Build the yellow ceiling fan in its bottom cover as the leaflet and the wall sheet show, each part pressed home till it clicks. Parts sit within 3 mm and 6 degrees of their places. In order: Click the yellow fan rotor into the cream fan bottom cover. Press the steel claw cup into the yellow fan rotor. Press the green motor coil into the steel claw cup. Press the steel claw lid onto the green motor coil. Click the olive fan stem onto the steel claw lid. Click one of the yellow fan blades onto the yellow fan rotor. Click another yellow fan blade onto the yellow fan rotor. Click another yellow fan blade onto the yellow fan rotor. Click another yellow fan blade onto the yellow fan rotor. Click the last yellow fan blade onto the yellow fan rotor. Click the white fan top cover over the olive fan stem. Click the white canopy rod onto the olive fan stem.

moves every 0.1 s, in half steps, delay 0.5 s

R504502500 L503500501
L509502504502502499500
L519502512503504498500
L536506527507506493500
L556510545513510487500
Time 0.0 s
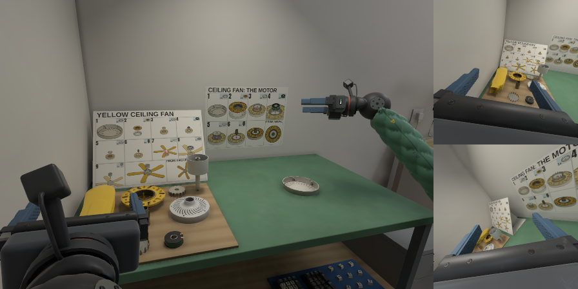C517 R574527464407507536536534587110e695607379 L456546323457507590590511542110e574613229

L576514562517514482500
L587516573521518480500e552498531
L587516573521520480500e535492495
R502500499 L579514564517518482500e524492485
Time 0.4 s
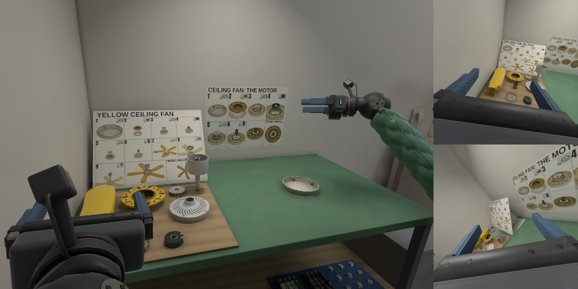C517 R574527464407507536536534587110e695607380 L458546325459506591591509541110e575613229

L564512550514514484500e515494491
L541508531510508489500e502498492
L524506516e489500486
L512504504502504499500e486502492
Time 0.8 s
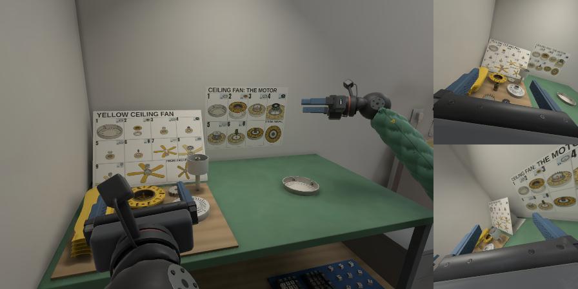C517 R574527464407507536536534587110e695607379 L473549338469499595595493531110e586613236

Le487504501
L503500501
hold
hold
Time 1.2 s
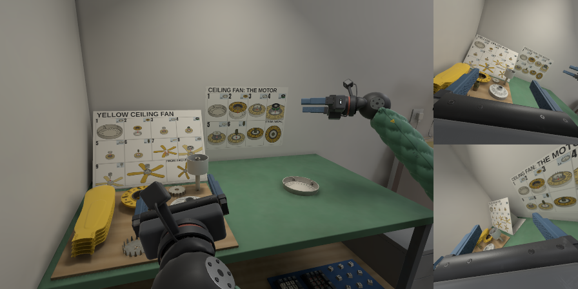C517 R574527464407507536536534587110e695607380 L484551348476493597596481522110e592611233

hold
L506502499
hold
hold
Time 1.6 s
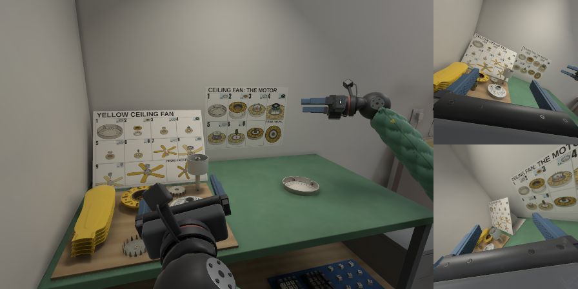C517 R574527464407507536536534587110e695607380 L485551348477492597596480521110e592611231

hold
B500501501
B497509507
B491523517
B486537527
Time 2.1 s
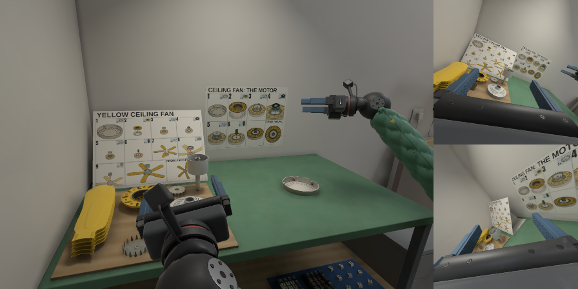C517 R574527464407507536536534587110e695607380 L485551348477492597596480521110e592611231

B482547534
B480553539
B480551538
B483545534
B488532524
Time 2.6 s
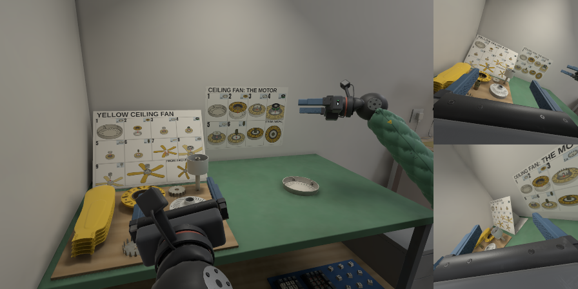C517 R568527460406507534534534588110e690607378 L482551342475493597595481523110e591611226

B493518514
hold
hold
hold
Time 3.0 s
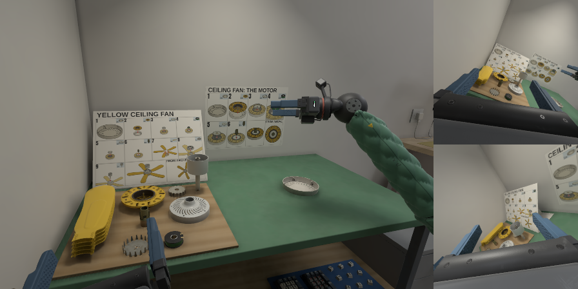C517 R538527433403507524525533591110e669607366 L465552307465492593592480533110e586611205

hold
hold
hold
hold
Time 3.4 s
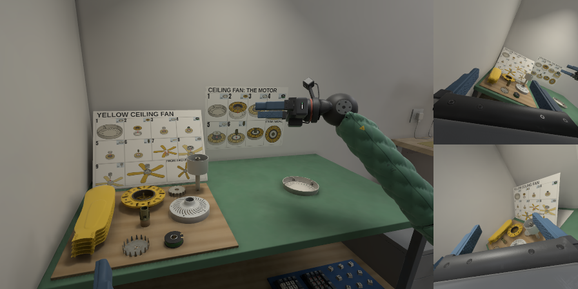C517 R528527422402507520521534592110e662606360 L460551292461492592591481537110e585611198

hold
hold
hold
Re495498508
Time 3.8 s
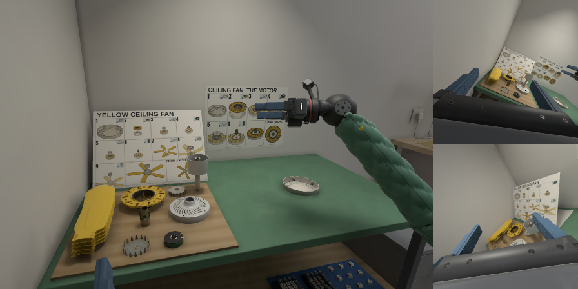C517 R527527422402507519521534592110e661606360 L460552292461492592591480537110e585611197

Re524482527
Re550466547
Re560458555
Re555454555
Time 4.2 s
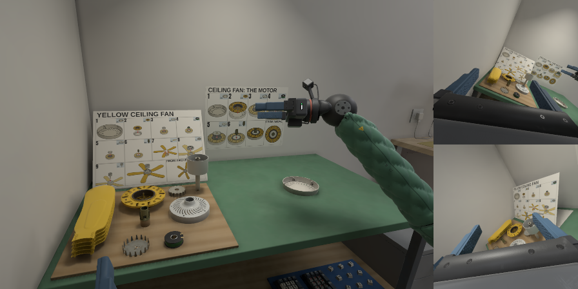C517 R528527422402507520521534592110e661606360 L460551293461492592591480537110e585611197

Re550454554
Re546452552
Re544448553
Re538448550
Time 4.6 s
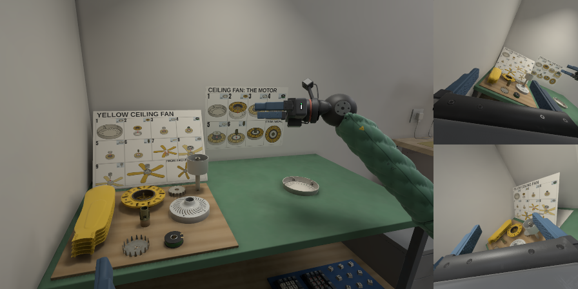C517 R528527422402507520521534592110e668603365 L460552293461492592591480537110e585611197

Re535448549
Re528450546
Re526450545
Re521452541
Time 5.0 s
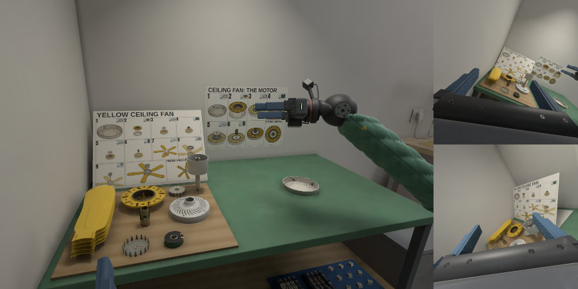C517 R528527422402507520521534592110e682592376 L460552293461492592591480537110e585611197

Re518452541
Re513456537
Re510456536
Re509458534
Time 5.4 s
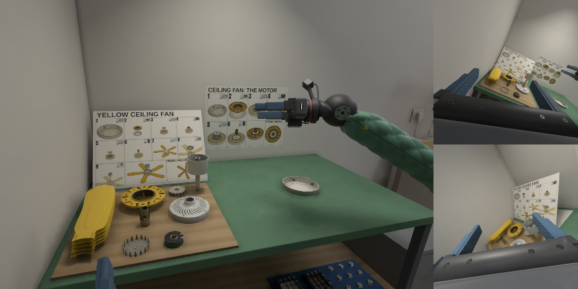C517 R528527422402507520521534592110e692579386 L460551293461492592591480537110e585611197

Re501474525
hold
hold
hold
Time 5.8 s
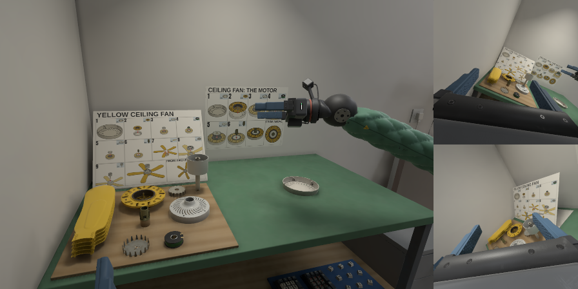C517 R528527422402507520521534592110e699568394 L460552293461492592591480537110e585611197

hold
R502500499
R501500497499498503500
R496498493499496503500
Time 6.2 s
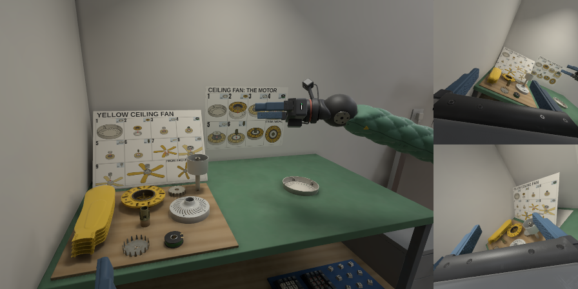C517 R528527422402507520521534592110e702560399 L460552293461492592591480537110e585611197

R492498491499494503500e476510507
R489496486499492503500e474514507
R487496482499490506500e472514508
R483494480499490506500e468516513
R479492478498488508500e465516515
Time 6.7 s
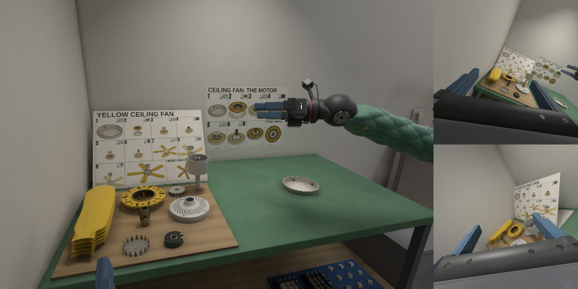C517 R527527422402507519520534592110e702560399 L460552293461492592591480537110e585611197

R477488474498486508500e462516514
R474486474497486511500e460514515
R473484472497486511500e456514516
R473482472498486513500e454516517
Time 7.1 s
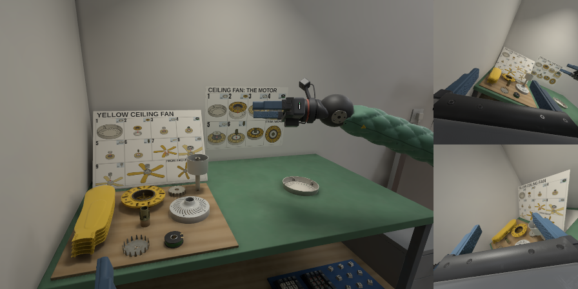C517 R524526419401504514514535593110e700560400 L460552293461492592591480537110e585611197

R470478471497486514500e450516519
R468476471495486515500e447516521
R469474472495486515500e444514520
R467472473496486517500e443514521
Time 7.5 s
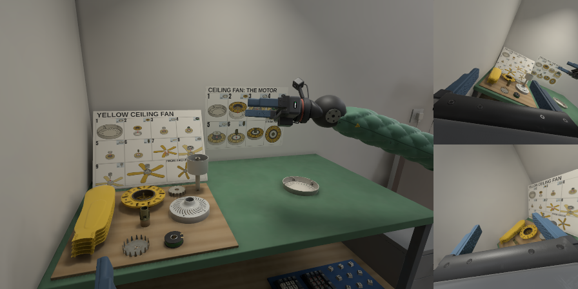C517 R519523414400499505504537593110e695561403 L460551293461492592591480537110e585611197

R467472478496488517500e442516520
R468472482494492518500e438518517
R467472485492494517500e437518516
R466474490493494516500e435514517
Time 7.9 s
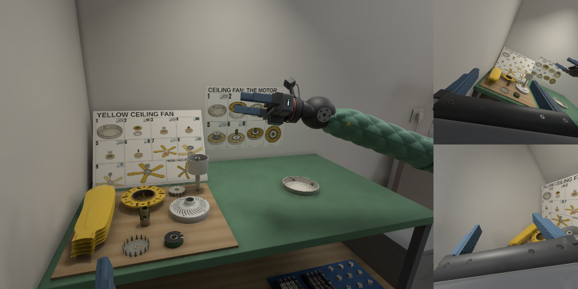C517 R512519408401489495491539592110e688561408 L460552293461492592591480537110e585611197

R464474494492496514500e433508520
R458474497491498515500e428506524
R456482501490502514500e435478540
R457484506492504510500e440460547
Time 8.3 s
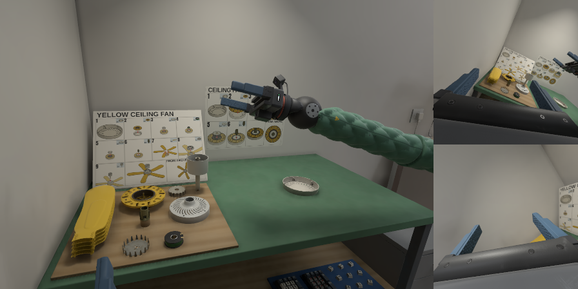C517 R504512403403477488479540589110e679560414 L460552293461492592591480537110e585611197

R457488510491506505500e440460544
R455492511490508504500e437454546
R452500513492510498500e437452546
R450504514492512495500e435450543
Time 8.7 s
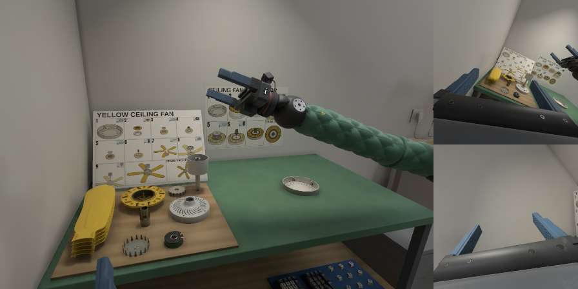C517 R495506400407467487473543586110e667562417 L460552293461492592591480537110e585611197

R448512515495514491500e435450540
R448518515495516489500e434450538
R449524517497516483500e435450535
R450530519497516480500e437448534
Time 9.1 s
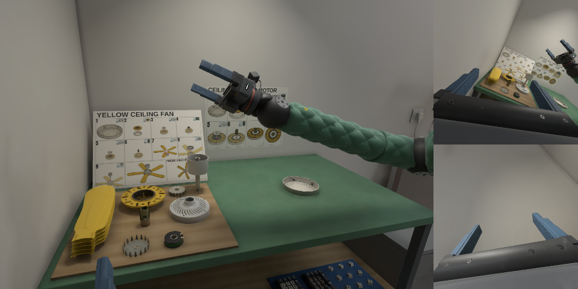C517 R484503401408461493474548584110e657557423 L460552293461492592591480537110e585611197

R454534517500514477500e437446532
R457540517500514474500e438448529
R461546517502514473500e440448525
R466548517504514469500e442446524
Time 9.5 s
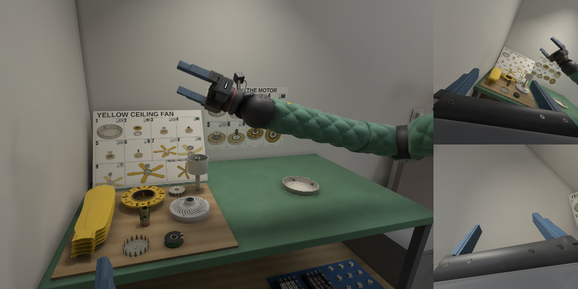C517 R473505404406466504485552584110e646549430 L460552293461492592591480537110e585611197

R471550518506514468500e443446521
R476554517507512465500e444446520
R482554516507510465500e447448516
R487552517508508464500e450450514
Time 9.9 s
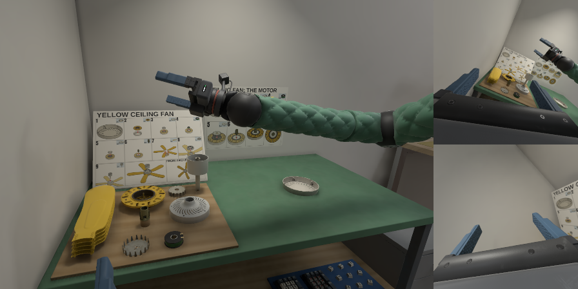C517 R462512408403481515502554584110e637540436 L460552293461492592591480537110e585611197

R493550516510508466500
R498550515510508466500
R502548518510506466500
R506544517508504467500
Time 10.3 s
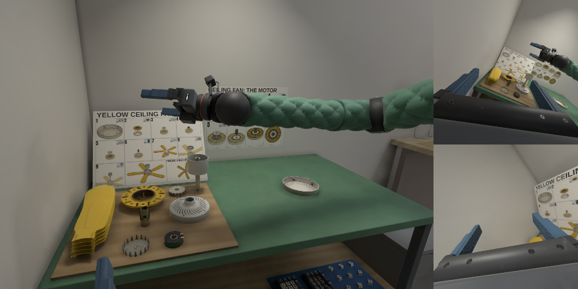C517 R456521411403499523520549585110e629529440 L460552293461492592591480537110e585611197

R510542517508504467500
R514538515506504468500
R514534515505502471500
R515530512506500475500
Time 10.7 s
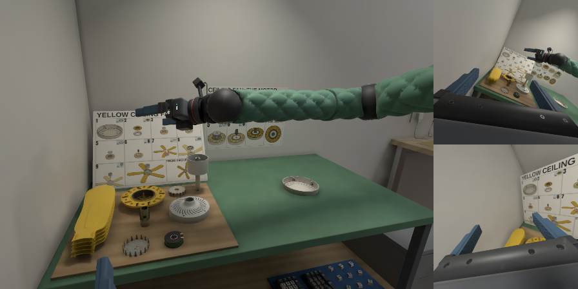C517 R452534414408524530537534586110e623519443 L460552293461492592591480537110e585611197

R515526512507500477500
R516522511505502478500
R515518509503502482500
R514516508502500485500
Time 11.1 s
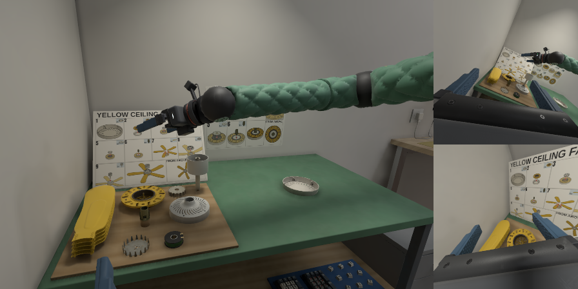C517 R454542418416542535546519587110e619510445 L460552293461492592591480537110e585611197

R512512509502500487500e474480500
R511510507501500490500e474480500
R508506505501500494500
R507504503502500496500
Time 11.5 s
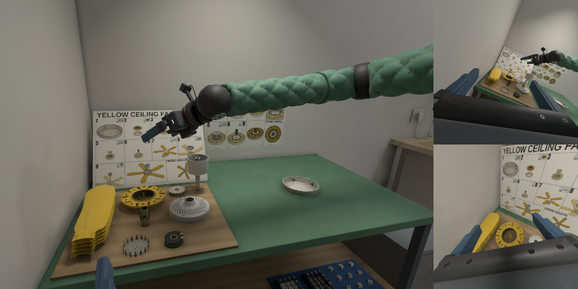C517 R456548421425554538549507587110e616504446 L460551293461492592591480537110e586611197

hold
R503500501
hold
hold
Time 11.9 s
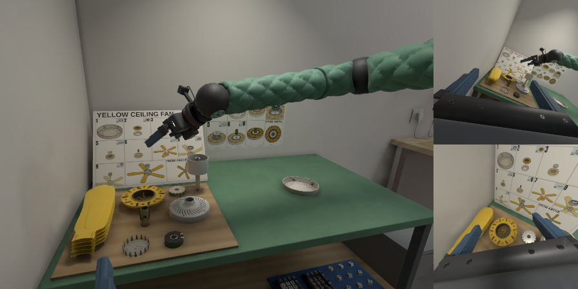C517 R458551422430561538549501587110e615500446 L460552293461492592591480537110e585611197

hold
hold
R504500500
R506500499
hold
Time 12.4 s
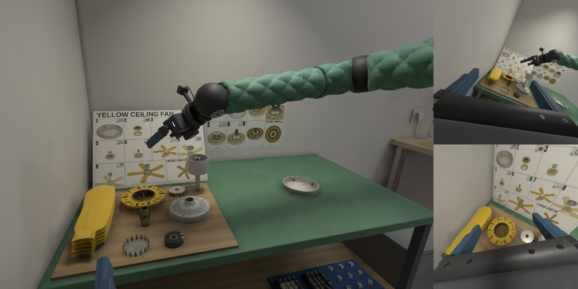C517 R458551423431561539549500587110e614500446 L460551293461492592591480537110e585611197

hold
R493496507498500501460
R484494512498500501460
R481502514500500500460
R480518513500500500463
R483548510
R487574510
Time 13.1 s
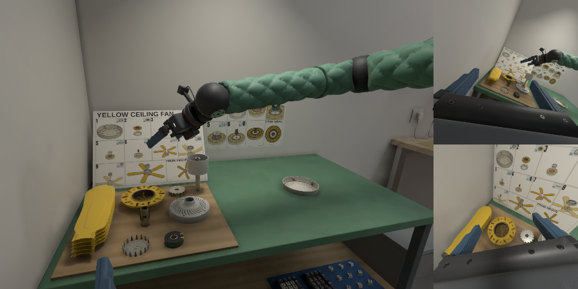C517 R459551422431561539549500587110e615500446 L460551293461492592591480537110e585611197

R492598510
R491606508
R493606504
R495592503
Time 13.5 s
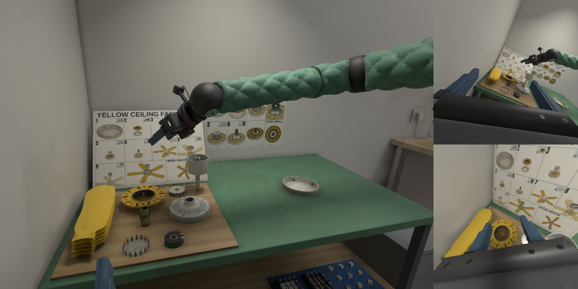C517 R454552425431562539549500587056e612500446 L460552293461492592591480537110e585611197

R498564504
R500540500
R503518501
R504508500
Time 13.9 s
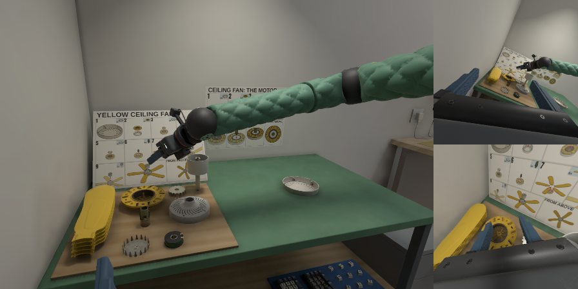C517 R451571427432562539549500587056e608510444 L460551293461492592591480537110e585611197

hold
hold
R498506504
R493512507
